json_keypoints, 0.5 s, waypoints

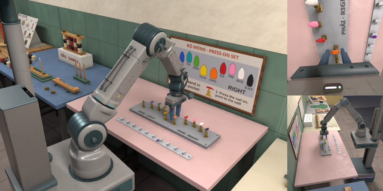R 571 74 882, 0 0 -100, -99 -12 0, 37. Base. Camera -279 -731 1581, 56 69 -45, 78 -63 1
{"arm": {"points": [571.1, 74.0, 1002.4, 599.5, 77.7, 882.4, 543.1, 70.7, 882.3]}, "base": [0.0, 0.0, 0.000]}

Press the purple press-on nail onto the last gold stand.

{"arm": {"points": [551.6, 67.8, 1029.3, 579.9, 71.9, 909.4, 523.6, 64.4, 909.2]}, "base": [0.0, 0.0, -0.001]}
